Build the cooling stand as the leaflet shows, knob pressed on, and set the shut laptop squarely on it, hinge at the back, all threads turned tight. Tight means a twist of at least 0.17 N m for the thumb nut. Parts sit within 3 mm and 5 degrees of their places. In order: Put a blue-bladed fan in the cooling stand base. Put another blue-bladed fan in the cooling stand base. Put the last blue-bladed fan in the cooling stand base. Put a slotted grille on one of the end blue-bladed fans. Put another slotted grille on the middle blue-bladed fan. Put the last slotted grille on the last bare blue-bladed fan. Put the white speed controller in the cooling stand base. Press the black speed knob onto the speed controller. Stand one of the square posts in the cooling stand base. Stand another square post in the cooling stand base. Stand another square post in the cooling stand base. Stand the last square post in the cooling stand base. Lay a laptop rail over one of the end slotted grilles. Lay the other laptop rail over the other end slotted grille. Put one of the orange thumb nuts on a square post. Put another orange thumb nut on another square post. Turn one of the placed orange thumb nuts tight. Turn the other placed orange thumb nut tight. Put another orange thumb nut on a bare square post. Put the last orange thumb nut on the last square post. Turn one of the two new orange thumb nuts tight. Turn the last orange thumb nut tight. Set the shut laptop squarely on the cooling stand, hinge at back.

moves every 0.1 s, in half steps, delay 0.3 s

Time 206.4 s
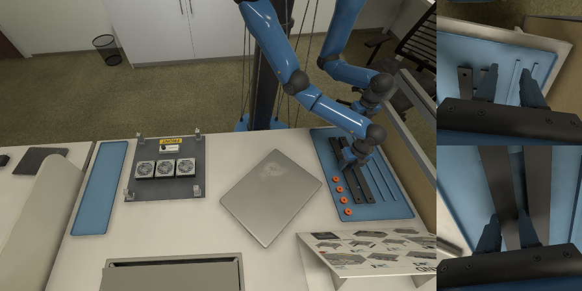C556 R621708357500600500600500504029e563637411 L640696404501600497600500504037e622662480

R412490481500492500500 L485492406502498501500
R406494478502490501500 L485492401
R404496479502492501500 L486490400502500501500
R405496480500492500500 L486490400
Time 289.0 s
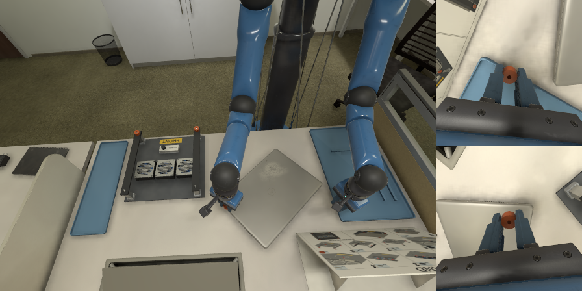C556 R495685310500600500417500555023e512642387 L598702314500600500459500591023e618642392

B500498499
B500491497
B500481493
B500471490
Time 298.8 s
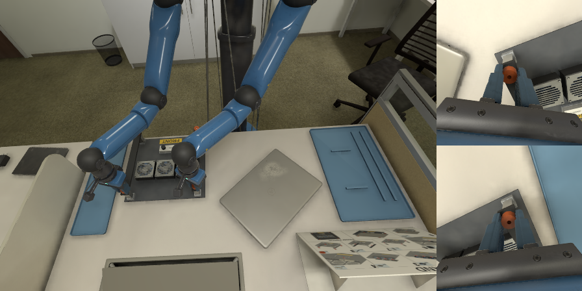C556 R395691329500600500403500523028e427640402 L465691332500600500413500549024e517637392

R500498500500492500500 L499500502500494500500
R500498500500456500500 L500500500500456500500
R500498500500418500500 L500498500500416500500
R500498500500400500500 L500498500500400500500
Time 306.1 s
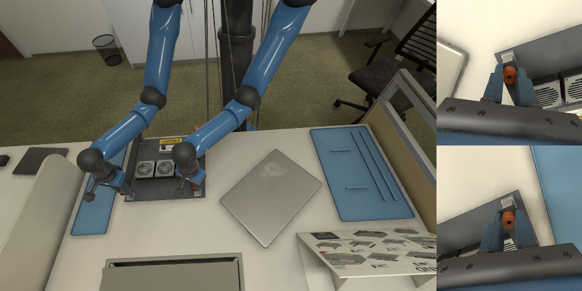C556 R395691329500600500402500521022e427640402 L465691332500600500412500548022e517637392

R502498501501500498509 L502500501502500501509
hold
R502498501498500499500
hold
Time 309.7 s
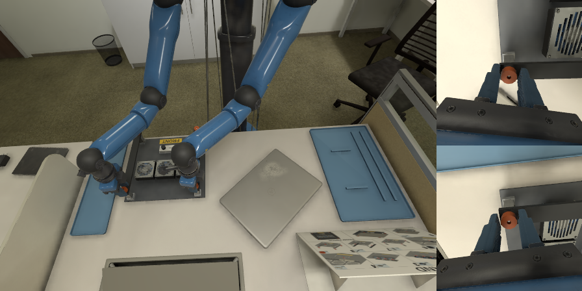C556 R395691329500600500478500598031e427640402 L464691332500600501507499600031e516637392

L500500500498498499500
R502498501499500502500
L500500500500500500500
hold
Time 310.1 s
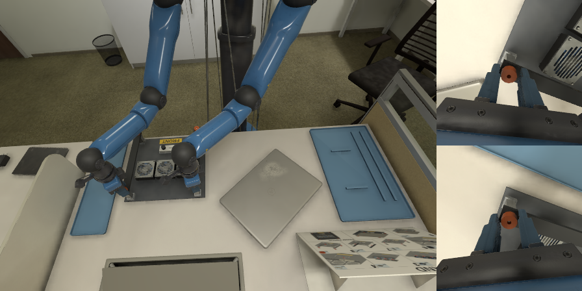C556 R395691329501600500445501584031e427640402 L465691332500600500472500596031e517637392

R500500500500500500469 L500498500500500500469
hold
hold
hold
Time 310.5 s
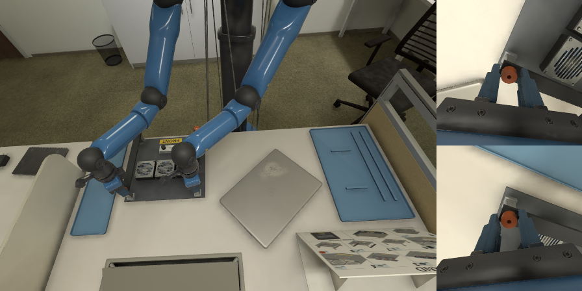C556 R395691329500600499445500584031e427641402 L465691332500600500472500596031e516637392

hold
hold
R499498502500508500500 L502500501500508500500
R499498502500544500500 L502500501500544500500
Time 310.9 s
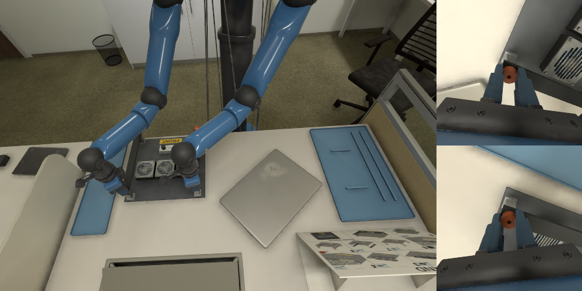C556 R395691329500600499445500584022e427641402 L464691332500600500472500596022e516637392

R500500500500582500500 L502500501500582500500
R500500500500598500500 L502500501500598500500
R500498500502602501500 L500500500500602500500
R499498502502602501500 L500500500500602500500
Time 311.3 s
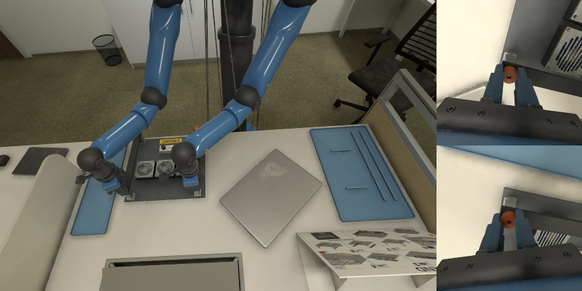C556 R395691329500600499466501594022e427641402 L465691332500600500495500600022e517637392

R499500502500602500500 L500500500500602500500
R501500503500602500500 L500500500500602500500
R501500503501602498500 L500500500500602500500
R501500503501602498500 L500500500500602500500
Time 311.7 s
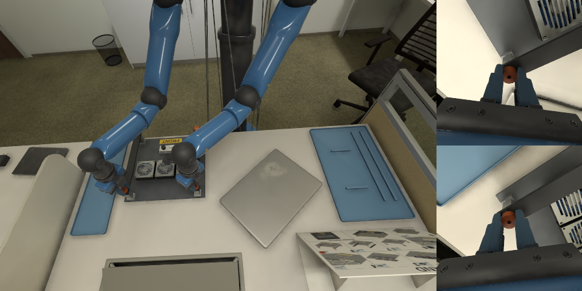C556 R395691329500600499542501591022e427641402 L465691332500600500567500574022e517637392

R501500503503602499500 L500500500500602500500
R502500501503602499500 L500500500500602500500
R502500501501602498500 L500500500500602500500
R501500503501602498500 L500500500500602500500
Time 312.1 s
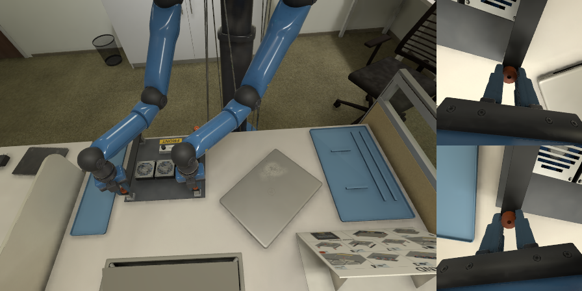C556 R395691329500600499594501534022e427641402 L465691332500600501600500505022e516636392

R501500503501602498500 L500500500499602502500
R502500501501602498500 L500500500499602502500
R502500501501602498500 L499500502500602500500
R502500501501602498500 L499500502500604500500
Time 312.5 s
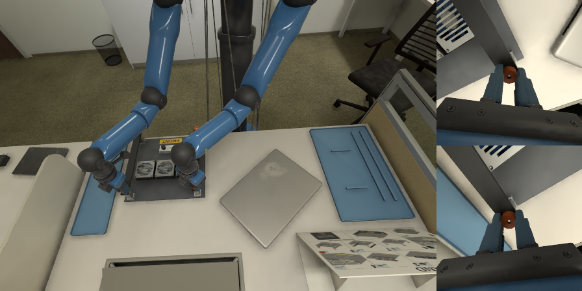C556 R395691329500600499590500457022e427641402 L465691332501600500574500433022e516636392

R502500501500602500500 L499500502500602500500
R502500501500602500500 L499500502500602500500
R502500501501602498500 L499500502500602500500
R502500501501602498500 L500500500502602501500
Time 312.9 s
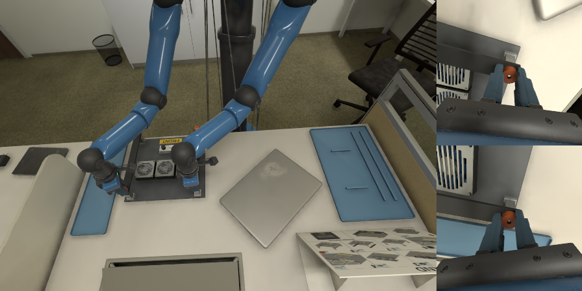C556 R395691329500600500533500406022e427640402 L465691332501600500504500400022e516637392

R502500501500602500500 L500500500502602501500
R502500501500602500500 L499500502501602503500
R502500501500602500500 L499500502499602502500
R500500500498602499500 L499500502500602500500
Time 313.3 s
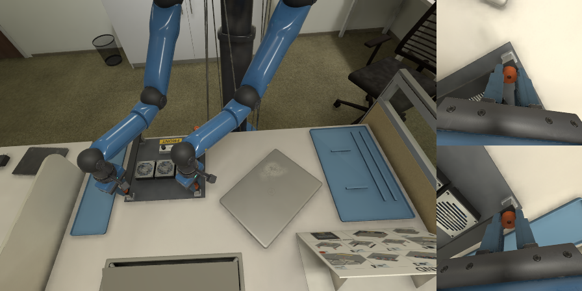C556 R395691329500600500457500410022e427640402 L465691332501600500432500426022e516637392

R500500500498602499500 L499500502500602500500
R500500500501602498500 L499500502502602501500
R500500500500596500500 L499500502502596501500
R502500501500560500500 L500500500502560501500
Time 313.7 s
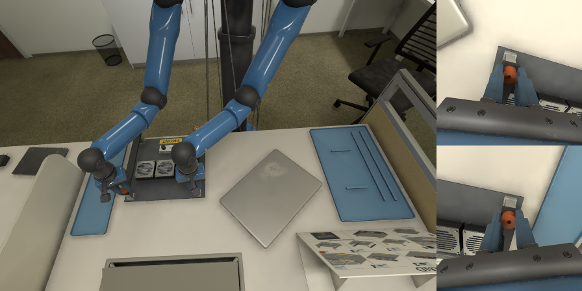C556 R395691329500600500406500467022e427640402 L465691332500600499400500496022e516637393

hold
hold
L499500502500500500500
R500498500500500500510 L499500502500500500510
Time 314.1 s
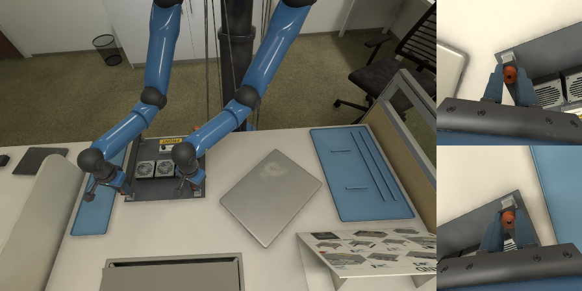C556 R395691329500600500402500522022e427640402 L465691331500600500413500549022e516637392

R500498500500500500509 L501500503500500500509
hold
hold
hold
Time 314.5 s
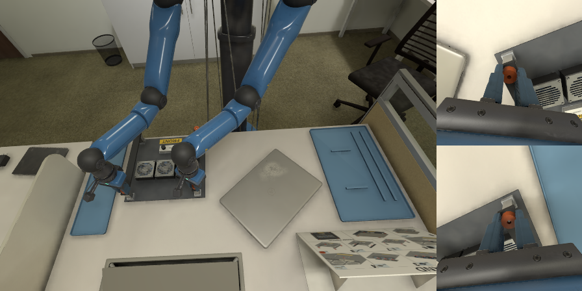C556 R395691329500600500402500522023e427640402 L465691332500600500413500549022e516637392

hold
R500500500500494500500 L501498498500492500500
R500500500500456500500 L501498498500456500500
R500500500500418500500 L500500500500418500500
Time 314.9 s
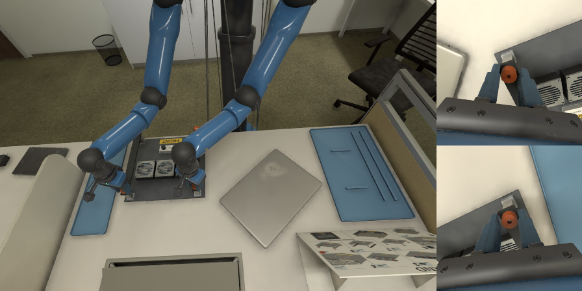C556 R395691329500600500402500522031e427640402 L465691332500600500413500549031e517637393

R499500502500402500500 L500500500500402500500
R501498503500398500500 L500500500500398500500
R502498501500398500500 L500498500500398500500
R500500500500398500500 L500498500500398500500
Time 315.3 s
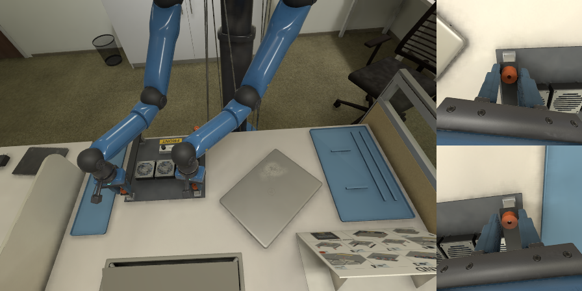C556 R395691329500600500402500480031e427640402 L465691332500600500400500509031e516637392

R500500500500398500500 L500500500500398500500
R500500500500398500500 L500500500500398500500
R500500500500398500500 L499498502500398500500
R500498500500398500500 L499498502500398500500
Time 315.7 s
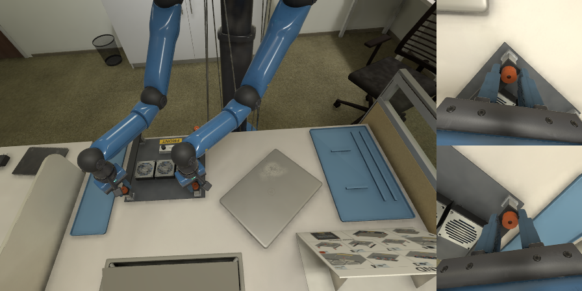C556 R395691329500600500445500416031e427641402 L465691332500600500423500436031e516637392

R500498500500398500500 L502500501500398500500
R500500500500398500500 L502500501500398500500
R500500500502398501500 L500500500500398500500
R501498503502398501500 L500500500500398500500
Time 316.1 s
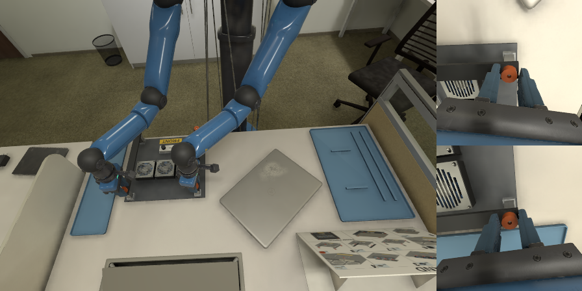C556 R395691329500600500521500402031e427641402 L464691332500600500492500400031e516637392

R502498501500398500500 L500498500500398500500
R500500500500398500500 L500498500500398500500
R500500500500398500500 L500500500500398500500
R500500500500398500500 L500500500500398500500
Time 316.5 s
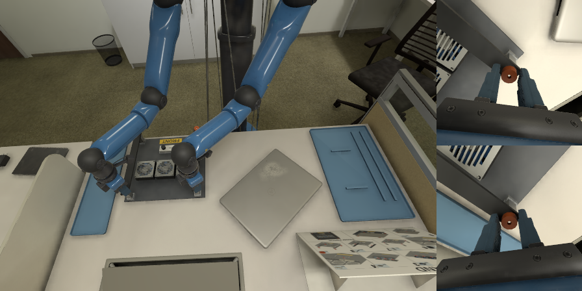C556 R395691329499600500584501446031e427640402 L465691332500600500565500424031e516637392

R500500500500398500500 L500498500500398500500
R500498500500398500500 L501498503500398500500
R499498502500398500500 L501500503500398500500
R499498502500398500500 L500500500500398500500
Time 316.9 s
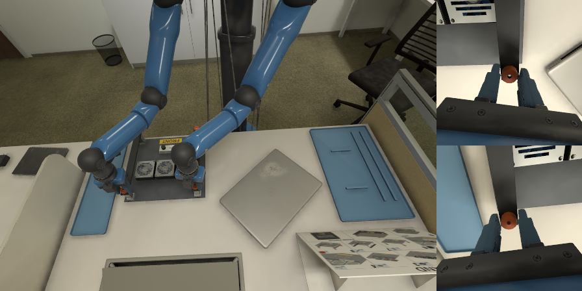C556 R395691329500600500598500521031e427641402 L465691332500600500600500492031e516637392

R502500501500398500500 L500500500500398500500
R502500501500398500500 L500500500500398500500
R500500500500398500500 L500500500500398500500
R500500500500398500500 L500498500499398502500
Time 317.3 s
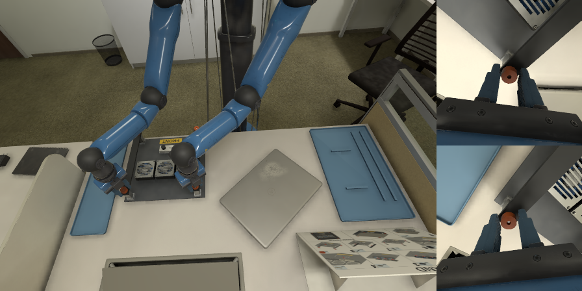C556 R395691329500600499554500584031e427641402 L465691332500600500576500565031e516637392

R500498500500398500500 L500498500500398500500
R500498500500406500500 L500500500500406500500
R500500500500442500500 L500500500500442500500
L501500503500480500500
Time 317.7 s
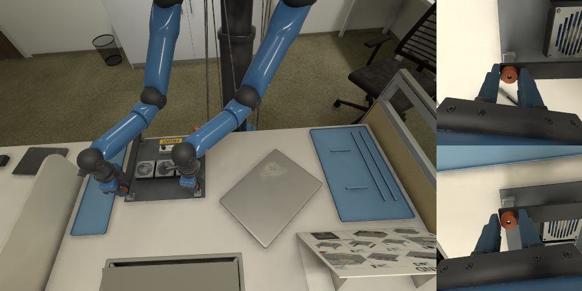C556 R395691329501600500478500598031e427640402 L465691332500600500507500600031e517637392

hold
hold
L500498500
hold
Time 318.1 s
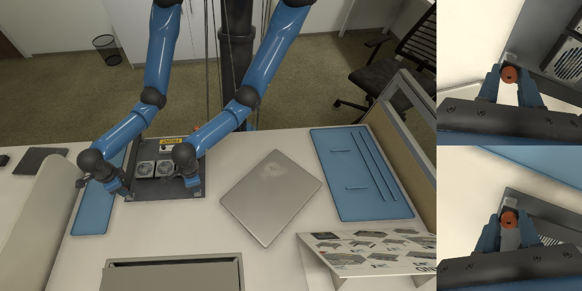C556 R395691329500600500445500584031e427640402 L465691332500600500471500596031e517637392

hold
hold
hold
R500498500500498500469 L500498500500500500469
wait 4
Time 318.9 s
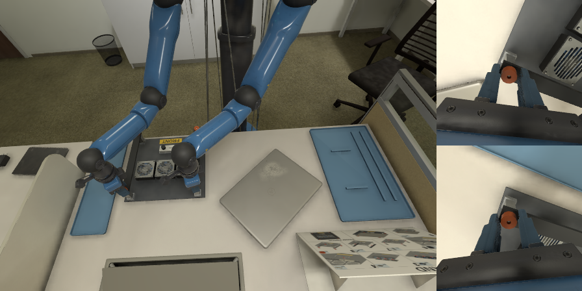C556 R395691329500600500445500584031e427640402 L464691332500600500472500596031e516637392

hold
hold
hold
R502500501500524500500 L499500502500524500500
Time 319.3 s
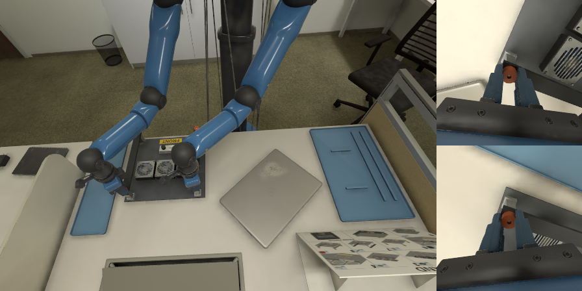C556 R395691329500600500445500584022e427640402 L464691332500600500472500596022e516637392

R502500501500566500500 L499500502500566500500
R500500500500594500500 L499500502500592500500
R500500500500600500500 L500500500500600500500
R500500500500602500500 L500500500500602500500
R500500500500602500500 L500500500500602500500
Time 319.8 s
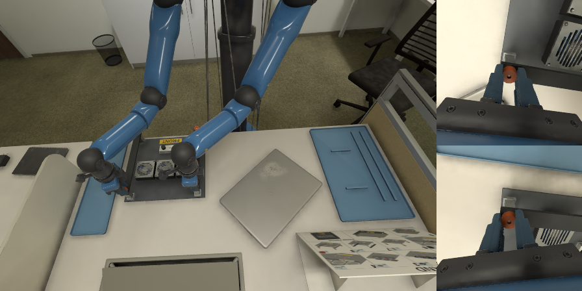C556 R395691329500600500476500597022e427640402 L464691332500600500505500600022e516637392

R499500502500602500500 L500500500502602501500
R499500502500602500500 L500500500502602501500
R501500503500602500500 L500500500499602502500
R501500503502602501500 L499500502499602502500
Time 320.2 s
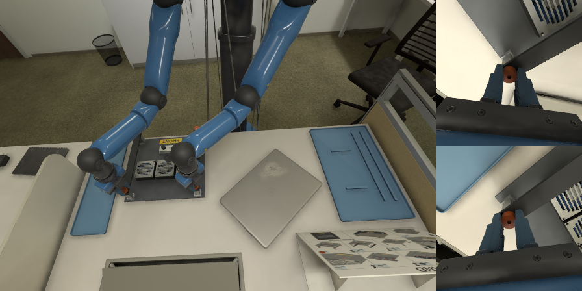C556 R395691329500600500551500586022e427640402 L465691332501600500574499568022e516636392

R502500501502602501500 L497500501500602500500
R499500502503602499500 L498500499500602500500
R499500502501602498500 L498500499502602501500
R501500503500602500500 L498500499501602503500
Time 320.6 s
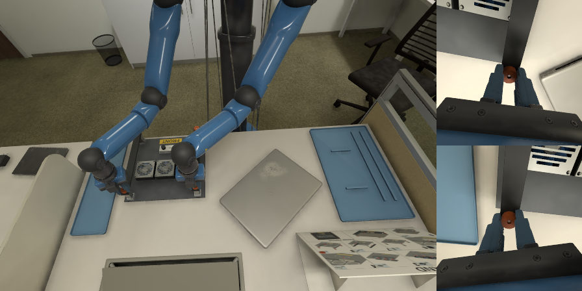C556 R395691329499600499597501524022e427641402 L465691332501600500600499496022e516637392

R501500503500602500500 L499500502501602503500
R501500503501602498500 L499500502499602502500
R501500503501602498500 L497500501500604500500
R501500503501602498500 L497500501502602501500
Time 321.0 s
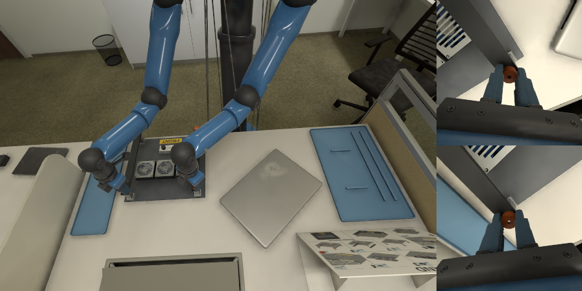C556 R395691329499600499586500448022e427641402 L465691332501600500567499426022e516636392

R502500501501602498500 L499500502502602501500
R502500501501602498500 L499500502501602503500
R502500501501602498500 L499500502502602501500
R502500501501602498500 L499500502502602501500
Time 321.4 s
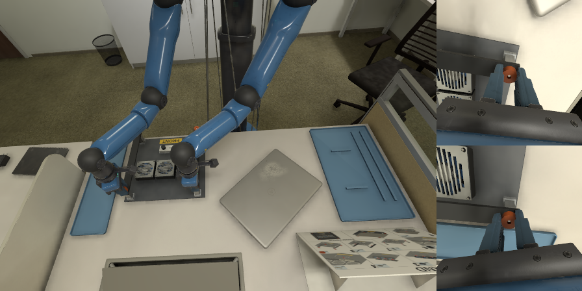C556 R395691329499600500524500403022e427641402 L465691332501600500495500400022e516636392

R502500501501602498500 L499500502500602500500
R502500501500602500500 L499500502500604500500
R502500501500602500500 L499500502502602501500
R502500501501602498500 L499500502502602501500
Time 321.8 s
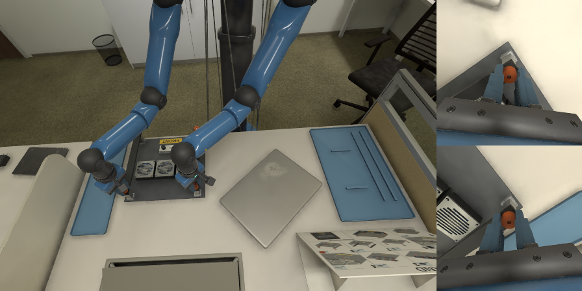C556 R395691329500600500448500415022e427640402 L465691331501600500426500433022e516637392

R502500501499602497500 L499500502502602501500
R502500501498602499500 L499500502502602501500
R502500501500578500500 L499500502501580503500
R500500500501536498500 L499500502499538502500
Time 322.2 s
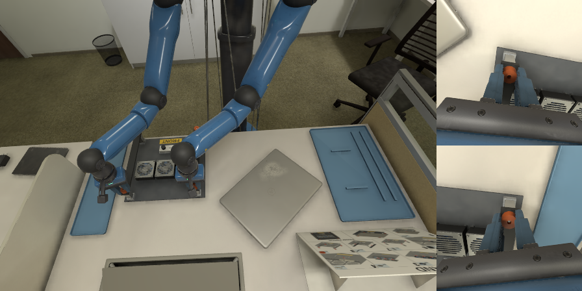C556 R395691329500600500403500476022e427640402 L464691332500600500400500506022e516637392

hold
R502500501500502500500
hold
hold
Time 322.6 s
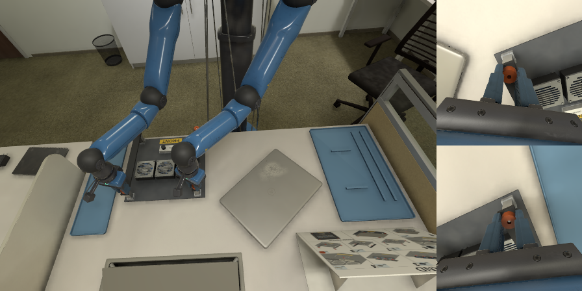C556 R395691329500600500402500521022e427640402 L464691332500600499413500550022e516637392

R500500500499500497510 L500500500502500501510
R500500500499500497509 L500500500502500501509
hold
hold
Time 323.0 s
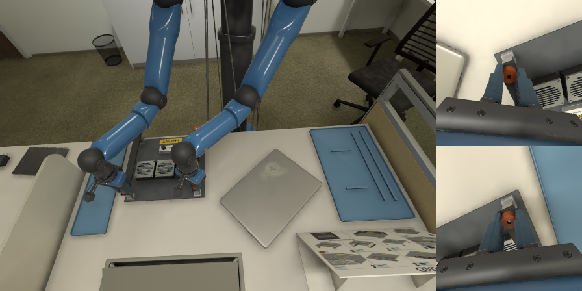C556 R395691329500600500402500522022e427640402 L464691332500600499413500550022e516637393

hold
hold
R500498500500476500500 L502498501500476500500
R500498500500434500500 L502498501500434500500
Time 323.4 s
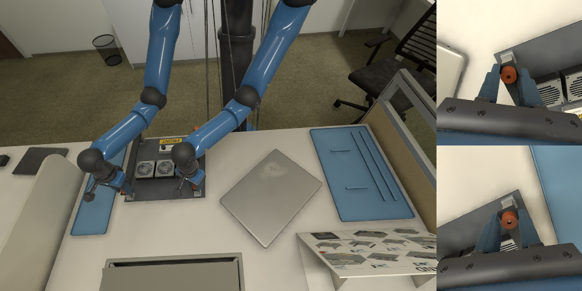C556 R395691329501600500402501522031e427640402 L464691332500600500413500550031e516637392

R500498500500406500500 L500500500500406500500
R500498500500398500500 L500500500500398500500
R500500500500398500500 L500500500500398500500
R500500500500398500500 L500500500500398500500
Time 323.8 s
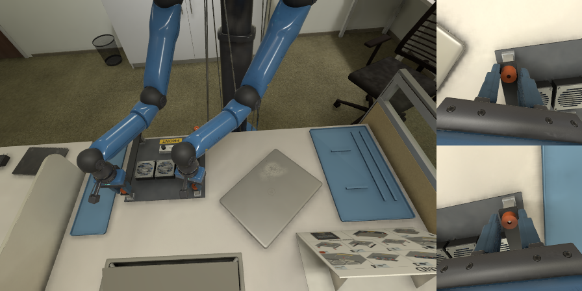C556 R395691329501600500401501489031e427640402 L464691332500600500402500518031e516637392

R500498500500398500500 L500500500500398500500
R500498500500398500500 L500498500500398500500
R502498501498398499500 L499498502500400500500
R502500501498398499500 L499498502500398500500
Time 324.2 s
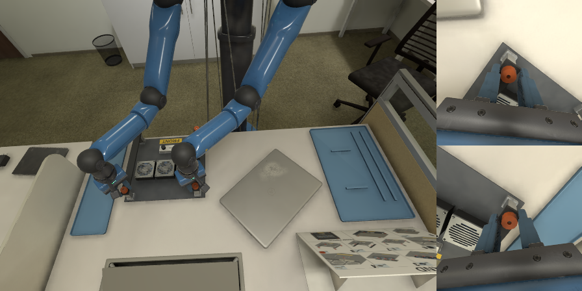C556 R395691329500600501438501422031e427640401 L464691332500600500418500443031e516637392

R499500502500398500500 L502500501500398500500
R499500502500398500500 L502500501500398500500
R500500500500398500500 L500500500500398500500
R500500500500398500500 L500500500500398500500
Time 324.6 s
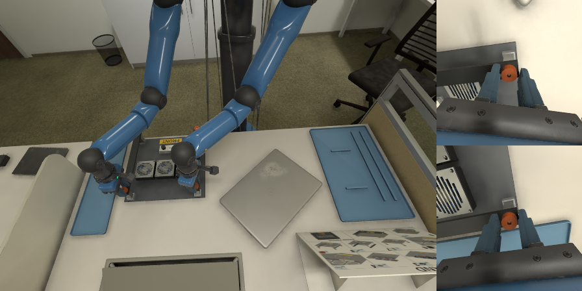C556 R395691329500600500512500401031e427640402 L464691332500600500482500402031e516637392

R500498500500398500500 L500500500500398500500
R500498500500398500500 L502498501500398500500
R500500500500398500500 L500498500500398500500
R502500501500398500500 L500500500502398501500
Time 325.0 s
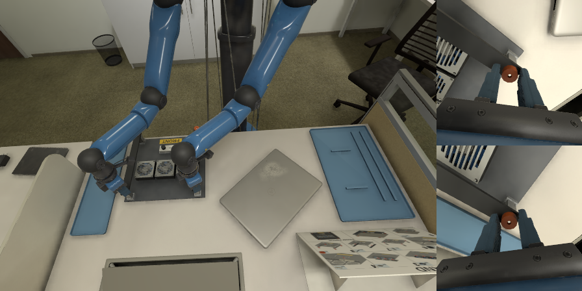C556 R395691329500600500579500439031e427640402 L464691332500600500557500418031e516637392

R502500501500398500500 L500500500502398501500
R500500500500398500500 L500498500500398500500
R500498500500422500500 L500498500500422500500
R499498502499464502500 L501500503500464500500
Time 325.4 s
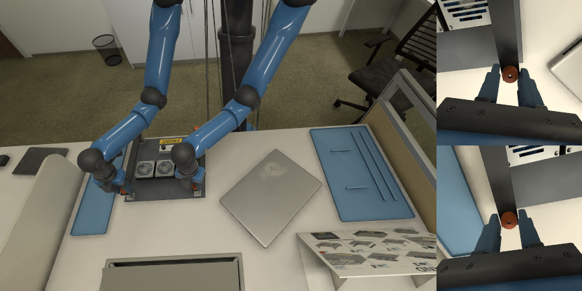C556 R395691329500600500599500513031e427640402 L464691332500600500598500483031e516636392

L502500501500490500500
R502500501500500500500
hold
R500500500500500500469 L499500502500502500469
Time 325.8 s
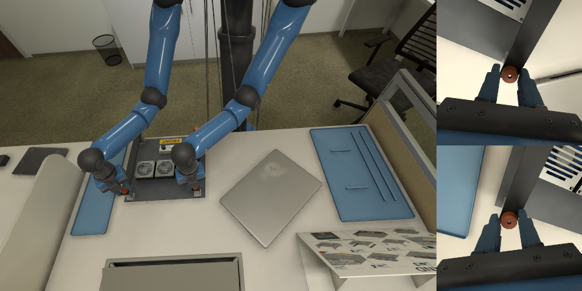C556 R395691329500600500583501555031e427641402 L464691332500600501596500528031e516636392

hold
hold
L500498500
hold
hold
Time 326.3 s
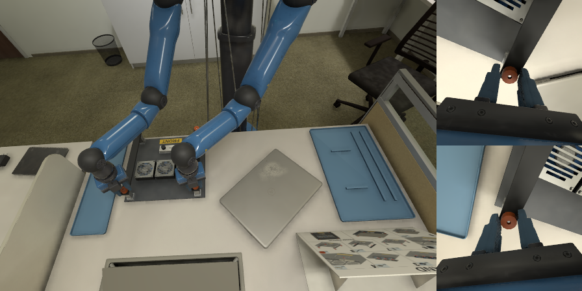C556 R395691329500600500583501555023e427641402 L464691332500600501596500528027e516636392

R500498500500524500500 L500498500500524500500
R500498500500568500500 L500498500500566500500
R500498500500598500500 L500498500500594500500
R500498500500606500500 L500498500499602502500
R500498500500606500500 L500498500499604502500
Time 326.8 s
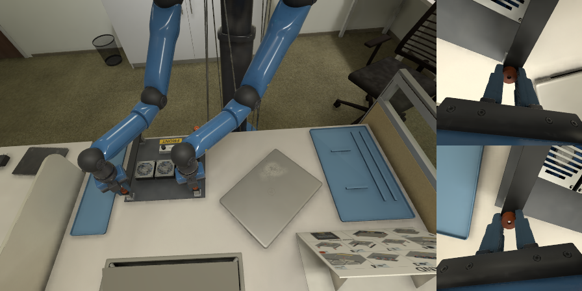C556 R395691329500600500587500549022e427641402 L464691332500600501598500521022e516636392

R501498503500606500500 L500498500499604502500
R501498503500606500500 L498498499500604500500
R501498503500606500500 L498498499499604502500
R499498502501606498500 L497498501499604502500
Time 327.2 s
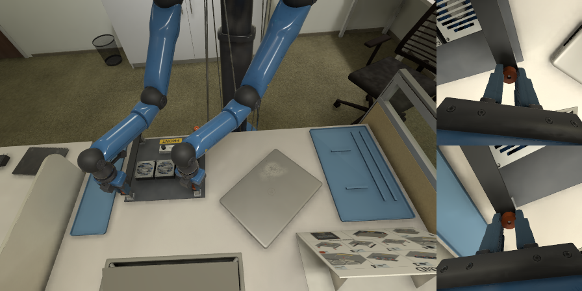C556 R395691329500600500596500473022e427641402 L465691332500600501585500448022e516637392

R502498501501606498500 L497498501499604502500
R502498501502606501500 L497498501499604502500
R501498503502606501500 L497498501499604502500
R501498503501608498500 L497498501499606502500
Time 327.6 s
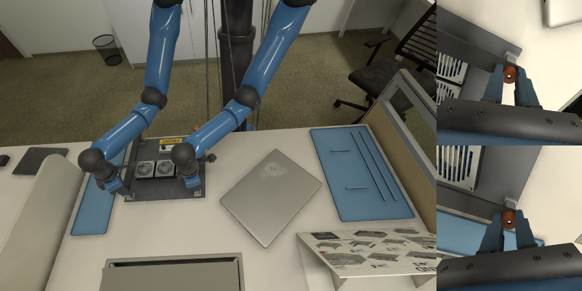C556 R395691329500600500546500411022e427641402 L465691332501600501522500402022e516636392

R501498503501606498500 L497498501501604503500
R502498501501606498500 L497498501501604503500
R502498501503608499500 L499498502498606503500
R502498501501584498500 L498498503499582502500
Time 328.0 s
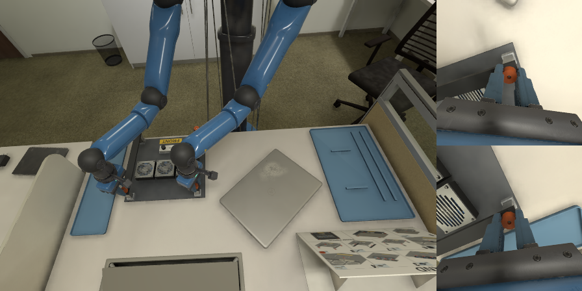C556 R395691329500600500466500406022e427641402 L465691331501600500445501417022e516636392

R502498501501540498500 L498500503499540502500
hold
hold
R502498501500502500540 L499500502502502501540
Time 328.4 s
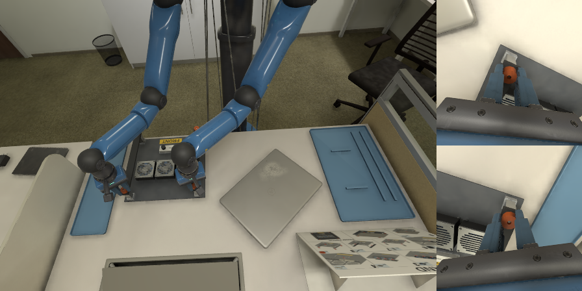C556 R395691329500600500412500453022e427640402 L465691331501600500404501474022e516637392

R502498501500502500540 L499500502502502501540
R502498501501502498540 L499498502499502502540
R501498503501502498540 L499498502499502502540
R501498503500502500540 L501500503500500500538
